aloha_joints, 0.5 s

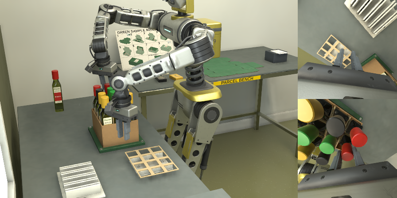R joints 103 6 -114 86 112 -80 28, 404 -8 978, -15 -14 -98, 70 -72 0, 33. L joints 103 66 -123 93 -86 68 57, 437 391 922, 0 0 -100, 52 -85 0, 22. Torso joints 463. Base. Camera 714 1587 1522, -28 -89 -35, -95 31 -3
[1.795, 1.149, -2.155, 1.631, -1.499, 1.188, 0.991, 0.20, 1.804, 0.103, -1.984, 1.494, 1.957, -1.394, 0.495, 0.30, 0.463, 0.000, 0.000, 0.000]

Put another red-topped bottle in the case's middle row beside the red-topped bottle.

[1.795, 1.149, -2.155, 1.631, -1.499, 1.188, 0.991, 0.20, 1.797, 0.101, -1.986, 1.490, 1.951, -1.391, 0.494, 0.51, 0.463, 0.000, 0.000, 0.000]
